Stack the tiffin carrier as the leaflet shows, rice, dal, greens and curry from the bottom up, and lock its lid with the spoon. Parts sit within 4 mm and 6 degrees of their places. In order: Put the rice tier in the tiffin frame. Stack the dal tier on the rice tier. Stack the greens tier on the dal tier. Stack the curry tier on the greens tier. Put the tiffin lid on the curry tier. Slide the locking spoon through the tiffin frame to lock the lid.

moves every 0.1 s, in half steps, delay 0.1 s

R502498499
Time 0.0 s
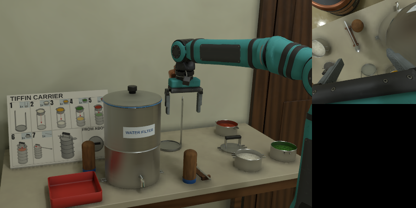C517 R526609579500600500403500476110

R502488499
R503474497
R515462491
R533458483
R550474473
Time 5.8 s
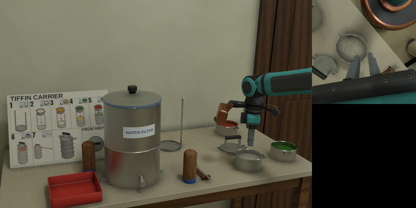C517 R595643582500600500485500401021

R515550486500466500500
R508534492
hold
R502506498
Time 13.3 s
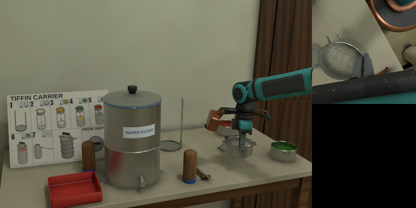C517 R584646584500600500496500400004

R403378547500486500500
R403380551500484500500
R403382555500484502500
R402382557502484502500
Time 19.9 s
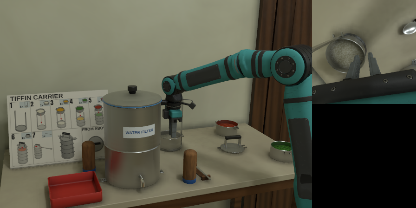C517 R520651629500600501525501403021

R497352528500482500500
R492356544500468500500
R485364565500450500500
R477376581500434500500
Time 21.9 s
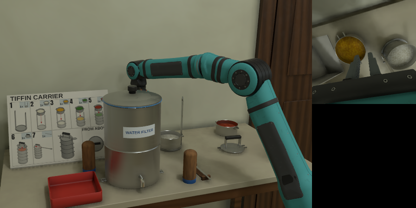C517 R481644649500600500595500532021

R507540498
hold
R503506499
hold
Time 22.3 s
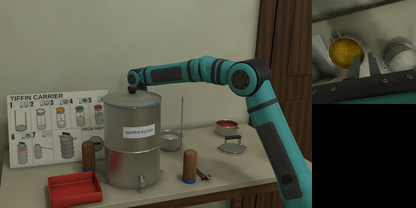C517 R482651649500600500594500535021

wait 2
R503512499
R502528501
R500544500
R500550500
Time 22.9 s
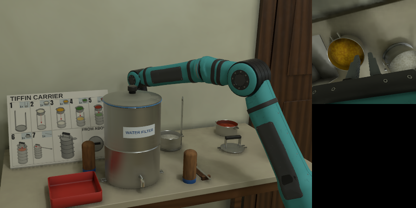C517 R482653649500600500594500535021

R501544498
R503536499
hold
hold
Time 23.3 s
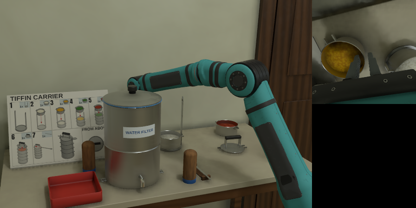C517 R481660649501600500594500535021

R503502499
R503498499499500502479
hold
hold
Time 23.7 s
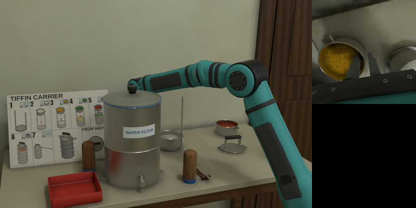C517 R481662649500600500594500535013

hold
hold
hold
R501480498
R501458498
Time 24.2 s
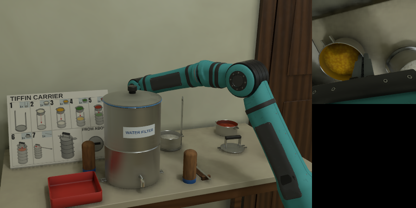C517 R481662649500600500594500535003

R501420498
R503386499
R505356498501502503500
R509342499501506503500
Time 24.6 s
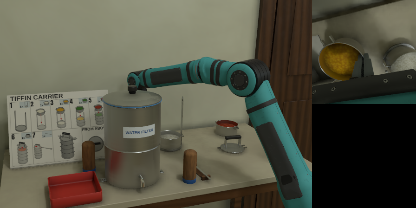C517 R481651649500600499594500535003

R515336499502524501500
R523340500500544500500
R530352498500568500500
R535364495499584502500
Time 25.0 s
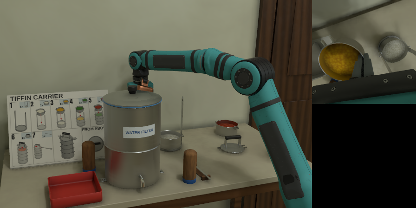C517 R483628649500600500597500523003

R539376489500594502500
R541384485500598502500
R543388478500600502500
R546390473500600502500
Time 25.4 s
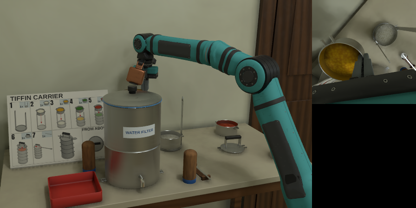C517 R489610648500600500597500475003

R552394466501600502500
R559404461501600502500
R569416453501600502500
R580432445501600502500
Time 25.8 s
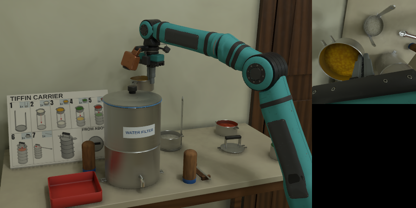C517 R496595643500600500572500430003

R587454439500598503500
R593478435501594503500
R587508439501580503500
R577532447502562501500
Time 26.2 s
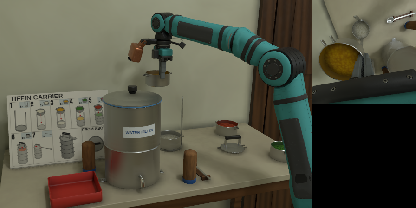C517 R509589635500600500529500404003

R556546462502538500500
R536546477502520500500
R519532488
hold
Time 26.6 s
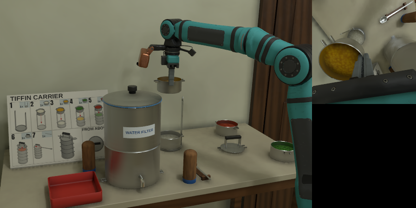C517 R517596629499600500508500400003

hold
hold
hold
R502506498502502500500
R504518498
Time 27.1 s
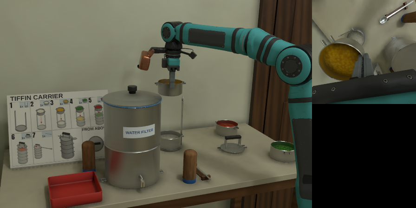C517 R517598629499600500507500400003

R502532498
R504540498
R502546500
R502550500502500500500
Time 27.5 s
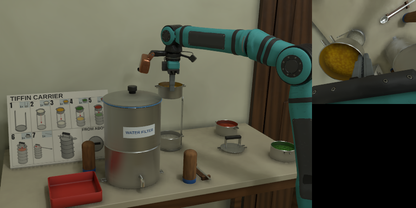C517 R517602629500600500506500400003

R502556498
R502564498
R504576498
R502590498
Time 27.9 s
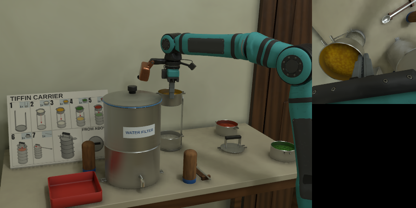C517 R517611629500600500506500400003

R502608498
R502620498
R502618498
R504608498
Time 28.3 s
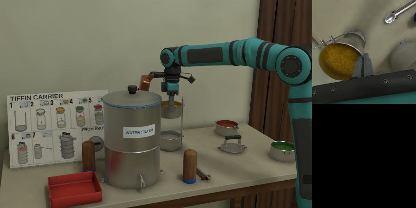C517 R517626629500600500506500400003

R504588498
R504570498
R502552498
R502536500
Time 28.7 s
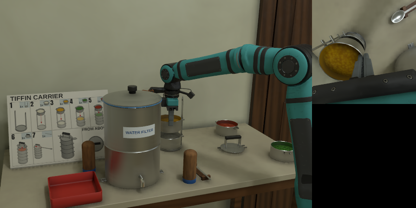C517 R517642629500600500506500400003

R502526500
R502516500
hold
R502502498
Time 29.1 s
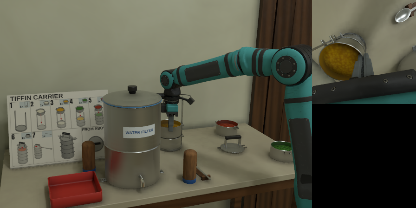C517 R517647629500600500506501400003

hold
hold
hold
R502498498500500500518
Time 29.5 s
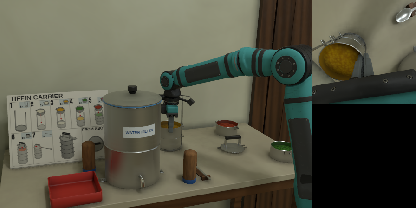C517 R517648629500600501506501400003

hold
hold
hold
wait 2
R502480500
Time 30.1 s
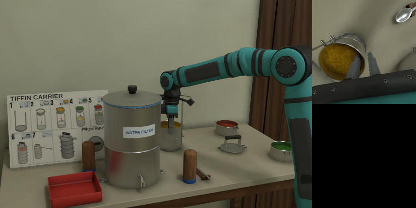C517 R517648629500600500506500400021

R502460500
R504426498
R508398496
R521378491500506500500
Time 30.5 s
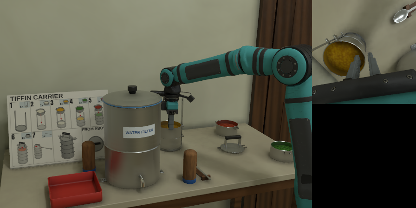C517 R517642629500600501506501400021

R539376486500514500500
R570392474500526500500
R599414464500538500500
R624444457500552500500
